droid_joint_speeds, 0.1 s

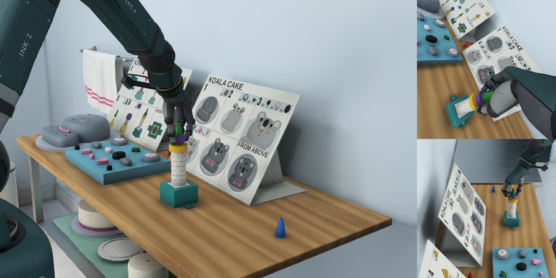R joints -22 25 102 16 0, 608 233 968, 0 0 -100, 93 37 0, 28, tips 14 24 124, 22 67 126, 4 66 125. Torso joints 587. Base. Camera -116 -687 1285, 64 72 -27, 75 -66 1

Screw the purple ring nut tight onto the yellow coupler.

[0.07, -0.08, 0.23, -0.28, 1.15, 0.86, 0.000, 0.000, 0.000, 0.000, 0.000, 0.000, 0.000, 0.000, 0.000, 0.000, 0.000, 0.000, 0.00]
